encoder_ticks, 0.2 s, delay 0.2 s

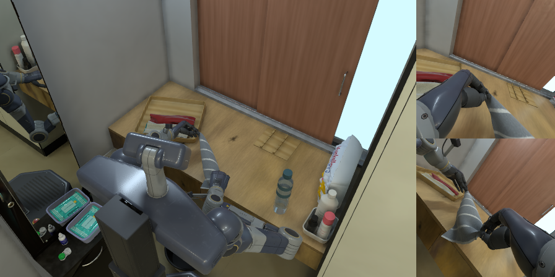R joints 32 54 -109 128 -13 -76 75, 395 38 938, 45 23 -86, 77 39 50, 0, tips 17 46 121, 22 59 126, 4 55 124, -13 51 122, -28 53 109. L joints 24 19 10 93 54 -63 10, 580 292 942, 50 -73 -47, -86 -50 -15, 0, tips 10 -53 121, 19 -45 123, 4 -57 130, -13 -47 122, -28 -49 110. Torso joints 553. Base. Camera -413 -544 2235, 55 43 -72, 60 -80 -1
2414,2665,809,3501,1899,1179,2897,0,17,46,121,22,59,126,4,55,124,-13,51,122,-28,53,109,2322,2259,2157,3106,2665,1331,2166,0,10,-53,121,19,-45,123,4,-57,130,-13,-47,122,-28,-49,110,553,0,0,2048

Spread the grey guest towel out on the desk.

2478,2653,744,3464,1840,1236,2936,0,18,61,114,20,43,120,5,50,122,-13,51,122,-28,53,109,2279,2265,2132,3061,2612,1401,2173,0,18,-69,113,19,-37,120,5,-41,122,-13,-47,122,-28,-49,110,553,0,0,2048
